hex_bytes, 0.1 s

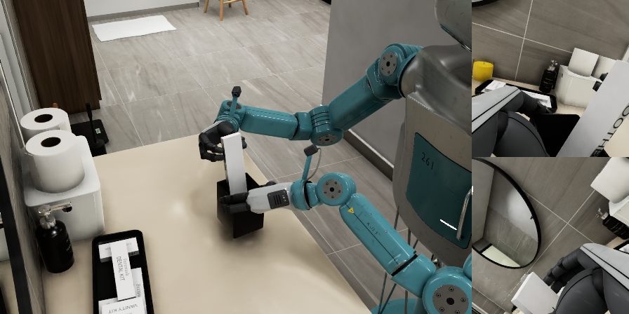R -22 606 930, 48 -14 -87, -87 2 -49, 42, tips 15 15 125, 22 72 126, 4 73 126. L 9 692 870, -48 52 71, 84 3 54, 78, tips 15 -1 125, 20 -98 127, 4 -91 126. Camera 812, -1 56 83, 100 1 0

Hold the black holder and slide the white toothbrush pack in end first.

8008008008008008008818017E780280180F8018008188027E1801816800800800570800800800800800800800800800
